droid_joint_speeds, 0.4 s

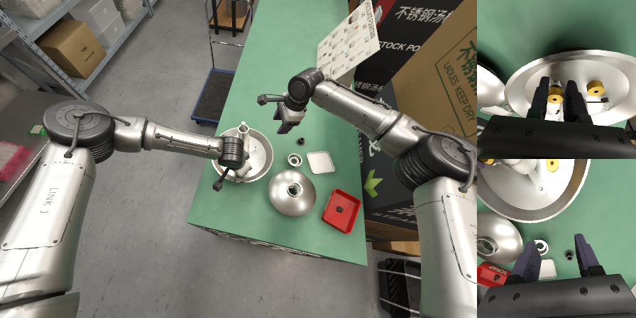R joints 81 26 -89 74 92 -78 -55, 621 -124 189, -4 19 -98, 98 20 0, 52. L joints 87 18 -117 101 72 -55 47, 480 16 92, 14 -13 -98, 68 73 -1, 24. Torso joints 468. Base. Camera 222 4 715, 43 3 -90, 6 -100 0

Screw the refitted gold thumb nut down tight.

[-0.01, 0.00, 0.00, 0.00, 0.00, 0.01, 0.00, 0.45, 0.02, 0.02, -0.04, -0.04, 0.15, 0.12, -0.75, 1.00, 0.004, 0.000, 0.000, 0.000]
